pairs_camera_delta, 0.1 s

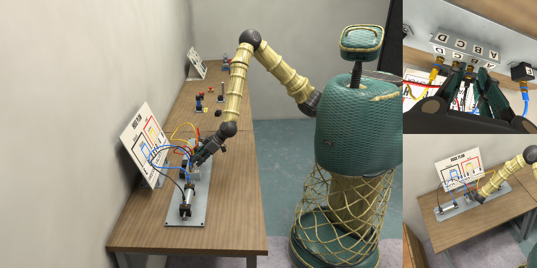R -20 130 1503, -65 67 35, -4 44 -90, 27. Base. Camera 1793, -8 -88 -46

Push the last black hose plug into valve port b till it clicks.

position x=+29 y=-13 z=-9
